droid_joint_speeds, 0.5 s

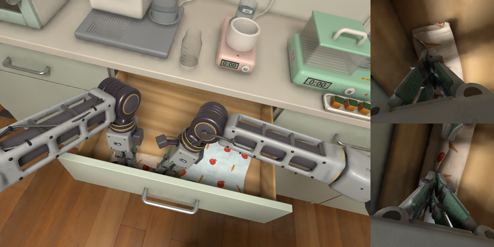R joints 80 -14 -93 64 -82 68 -13, 435 325 726, -20 33 -92, 98 0 -22, 2. L joints 107 81 -121 108 97 -85 -65, 437 443 722, -22 -7 -97, 98 -1 -22, 0. Torso joints 166. Camera 188 304 1354, 55 -1 -83, 18 -98 13

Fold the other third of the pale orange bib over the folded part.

[-0.02, -0.01, 0.02, -0.03, 0.04, 0.03, -0.02, 0.99, 0.02, 0.03, 0.03, 0.03, 0.00, -0.06, 0.01, 1.00, 0.000]
